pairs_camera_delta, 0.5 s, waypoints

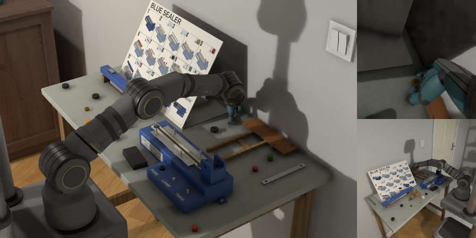R 180 3 1887, 0 84 54, 41 -49 77, 16, tips 14 20 90, 14 60 92, 6 36 63. Base. Camera 1018, 0 -84 -54

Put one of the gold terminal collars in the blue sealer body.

position x=+1 y=-1 z=+0 grip=-8 thumb thumb_x=+1 thumb_y=+5 thumb_z=+0 index index_x=+1 index_y=-5 index_z=+0 middle middle_x=+0 middle_y=+0 middle_z=-1
